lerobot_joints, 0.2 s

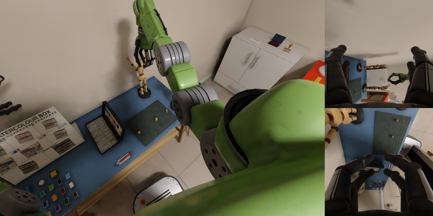R joints 9 71 20 15 130 148 -87, 680 -256 1171, -10 17 -98, -93 -37 3, 20, tips 18 -18 146, 18 18 147, -18 17 146, -18 -18 147. L joints 34 8 73 27 99 -89 122, 695 331 1247, 80 -58 -19, -3 -35 94, 126, tips 19 74 147, 18 -74 146, -18 -74 147, -18 74 147. Torso joints 804. Base. Head -30 56. Camera 97 -35 1639, 48 -28 -83, -50 -87 0
{"right_j1.pos": 9.3, "right_j2.pos": 70.5, "right_j3.pos": 20.3, "right_j4.pos": 14.6, "right_j5.pos": 129.7, "right_j6.pos": 147.6, "right_j7.pos": -87.3, "right_grip.pos": 16, "right_thumb_x.pos": 18.3, "right_thumb_y.pos": -18.2, "right_thumb_z.pos": 146.1, "right_index_x.pos": 18.4, "right_index_y.pos": 17.9, "right_index_z.pos": 146.6, "right_middle_x.pos": -18.4, "right_middle_y.pos": 17.4, "right_middle_z.pos": 146.3, "right_ring_x.pos": -18.4, "right_ring_y.pos": -17.8, "right_ring_z.pos": 146.9, "left_j1.pos": 34.0, "left_j2.pos": 8.1, "left_j3.pos": 73.2, "left_j4.pos": 27.3, "left_j5.pos": 98.9, "left_j6.pos": -89.2, "left_j7.pos": 121.6, "left_grip.pos": 100, "left_thumb_x.pos": 18.6, "left_thumb_y.pos": 73.7, "left_thumb_z.pos": 147.1, "left_index_x.pos": 18.4, "left_index_y.pos": -73.9, "left_index_z.pos": 146.3, "left_middle_x.pos": -18.4, "left_middle_y.pos": -73.9, "left_middle_z.pos": 146.7, "left_ring_x.pos": -18.4, "left_ring_y.pos": 74.0, "left_ring_z.pos": 146.8, "t1.pos": 804.4, "forward.pos": 0.0, "left.pos": 0.0, "turn_left.pos": 0.0, "pan.pos": -30.1, "tilt.pos": 55.8}

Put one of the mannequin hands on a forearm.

{"right_j1.pos": 9.1, "right_j2.pos": 66.9, "right_j3.pos": 23.4, "right_j4.pos": 15.4, "right_j5.pos": 128.9, "right_j6.pos": 147.7, "right_j7.pos": -87.3, "right_grip.pos": 17, "right_thumb_x.pos": 18.3, "right_thumb_y.pos": -19.2, "right_thumb_z.pos": 146.1, "right_index_x.pos": 18.4, "right_index_y.pos": 18.0, "right_index_z.pos": 146.6, "right_middle_x.pos": -18.4, "right_middle_y.pos": 18.4, "right_middle_z.pos": 146.3, "right_ring_x.pos": -18.4, "right_ring_y.pos": -18.8, "right_ring_z.pos": 145.9, "left_j1.pos": 34.0, "left_j2.pos": 8.1, "left_j3.pos": 73.2, "left_j4.pos": 27.3, "left_j5.pos": 98.9, "left_j6.pos": -89.2, "left_j7.pos": 121.6, "left_grip.pos": 100, "left_thumb_x.pos": 18.6, "left_thumb_y.pos": 74.6, "left_thumb_z.pos": 147.0, "left_index_x.pos": 18.4, "left_index_y.pos": -73.9, "left_index_z.pos": 146.4, "left_middle_x.pos": -18.4, "left_middle_y.pos": -73.8, "left_middle_z.pos": 146.8, "left_ring_x.pos": -18.4, "left_ring_y.pos": 74.0, "left_ring_z.pos": 146.9, "t1.pos": 804.3, "forward.pos": 0.1, "left.pos": 0.2, "turn_left.pos": 0.0, "pan.pos": -30.0, "tilt.pos": 55.8}
